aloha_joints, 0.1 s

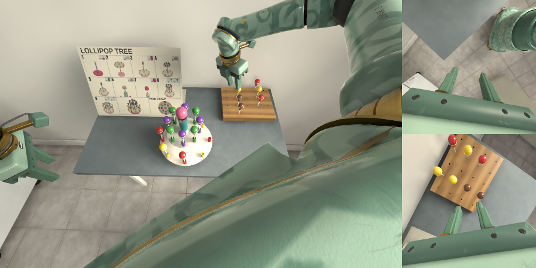R joints 103 57 -125 93 -123 92 -89, 447 -426 183, -10 -26 -96, -98 -13 14, 32. L joints 103 47 -111 111 116 -88 -1, 432 219 234, 0 0 -100, -100 -2 0, 48. Torso joints 399. Base. Head -33 60. Camera 102 -37 639, 42 -28 -86, -55 -83 0
[1.792, 0.824, -1.941, 1.935, 2.019, -1.530, -0.010, 0.44, 1.805, 0.993, -2.175, 1.626, -2.145, 1.598, -1.550, 0.29, 0.399, 0.000, 0.000, 0.000, -0.583, 1.040]

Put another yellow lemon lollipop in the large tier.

[1.792, 0.824, -1.942, 1.934, 2.020, -1.531, -0.010, 0.44, 1.708, 0.937, -2.154, 1.352, -2.041, 1.523, -1.738, 0.29, 0.399, 0.000, 0.000, 0.000, -0.580, 1.041]
